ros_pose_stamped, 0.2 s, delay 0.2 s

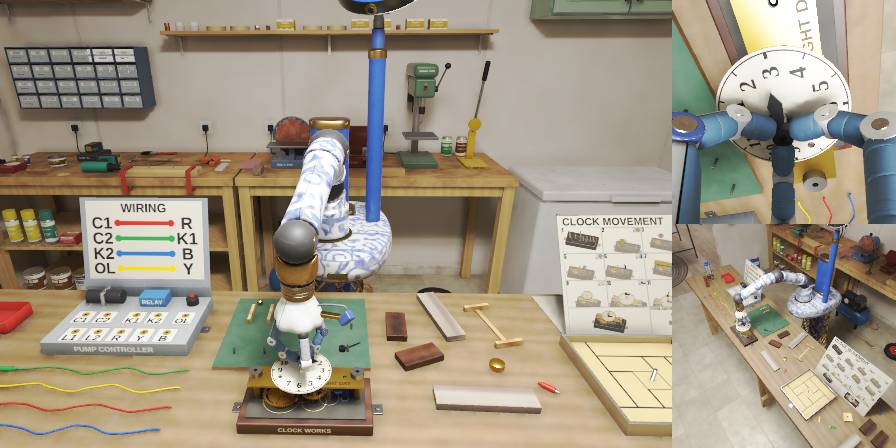R 668 -19 104, 0 0 -100, 73 -68 0, 12, tips 0 -15 133, 12 6 132, -11 6 132. Base. Camera 1315 72 651, -93 -3 -38, -3 100 0
pose: {position: {x: 0.6677, y: -0.0187, z: 0.1039}, orientation: {x: 0.918, y: 0.397, z: 0.001, w: 0.002}}
gripper: {position: 0.0116}
thumb: {thumb_x: 0.0000, thumb_y: -0.0152, thumb_z: 0.1325}
index: {index_x: 0.0122, index_y: 0.0058, index_z: 0.1318}
middle: {middle_x: -0.0114, middle_y: 0.0058, middle_z: 0.1318}
base: {forward: 0.0000, left: 0.0000, turn_left: 0.000}

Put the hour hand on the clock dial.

pose: {position: {x: 0.6675, y: -0.0189, z: 0.0861}, orientation: {x: 0.918, y: 0.397, z: 0.001, w: 0.002}}
gripper: {position: 0.0000}
thumb: {thumb_x: 0.0000, thumb_y: -0.0135, thumb_z: 0.1317}
index: {index_x: 0.0075, index_y: 0.0043, index_z: 0.1293}
middle: {middle_x: -0.0070, middle_y: 0.0038, middle_z: 0.1294}
base: {forward: 0.0001, left: -0.0001, turn_left: 0.000}
